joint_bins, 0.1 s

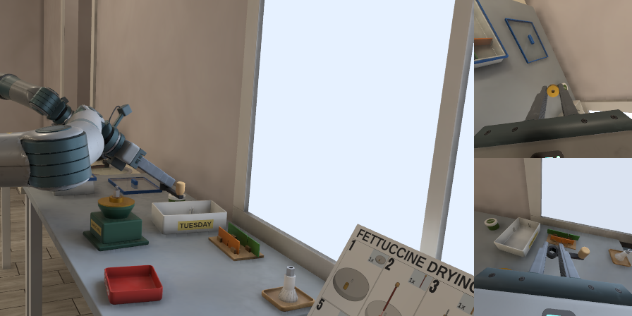R joints 98 30 -89 114 -135 75 78, 730 -43 194, 80 19 -57, 24 -97 0, 26. L joints 125 66 -119 131 -129 76 155, 632 397 186, 75 21 -62, 65 -19 73, 29. Torso joints 558. Base. Camera 437 -1352 514, 34 92 -18, 94 -33 7

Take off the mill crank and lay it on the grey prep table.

122 132 127 124 122 119 124 32 128 128 128 128 128 128 128 0 128 128 128 128
